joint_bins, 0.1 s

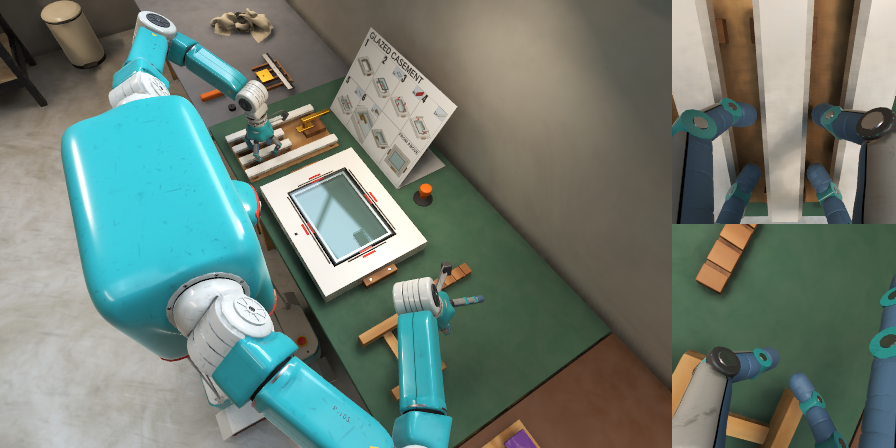R joints 40 75 -53 126 -133 73 -14, 442 -348 119, 47 -7 -88, -19 -98 -2, 16, tips 0 -14 123, 90 0 114, 0 15 123, -95 0 110. L joints 26 83 -57 127 -115 68 11, 291 386 25, 1 0 -100, 74 -68 1, 58, tips 0 36 123, 35 0 123, 0 -36 123, -35 0 123. Torso joints 535. Base. Camera 92 -493 967, 25 47 -85, 89 -46 1

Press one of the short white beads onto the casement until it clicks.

128 128 128 128 128 128 128 31 128 128 128 128 128 128 128 128 128 128 128 128 128 128 128 128 128 128 128 105 128 124 127 124 128 128 128 132 128 133 128 128 128 128 128 128
